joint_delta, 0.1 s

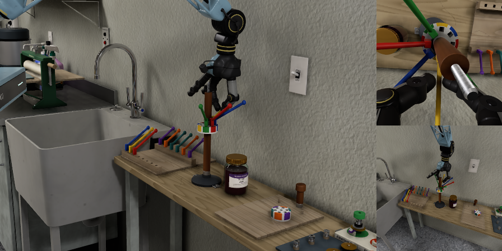R joints 6 50 29 83 -20 53 -97, 806 188 255, -4 10 -99, -54 83 11, 9, tips 0 -17 175, 30 126 155, 0 15 177, -30 126 156. Torso joints 604. Camera 579 -1423 612, 7 96 -25, 100 -7 1

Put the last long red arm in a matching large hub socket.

R498485506502505515503502t500500500i500499501m500501501r500499501
